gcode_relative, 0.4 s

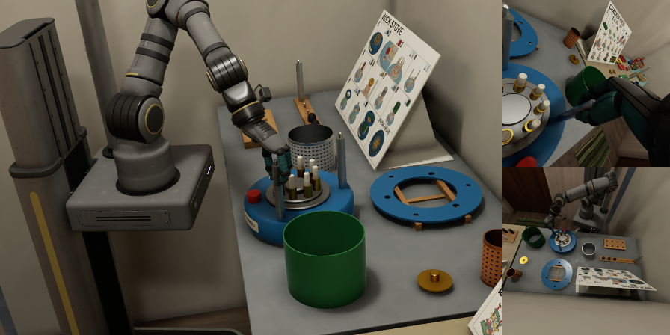R 388 -186 150, 1 1 -100, 71 -71 0, 9, tips 11 28 105, 21 48 106, 5 51 105. Base. Camera 541 -1245 734, -17 87 -46, 99 13 -10

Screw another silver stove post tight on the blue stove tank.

G91 G1 X-0.4 Y-0.6 Z-1.1 A0.0 B0.2 C-46.8 S0.0
M100 (thumb) 1.4 -0.3 0.0
M100 (index) -0.5 -1.2 -0.7
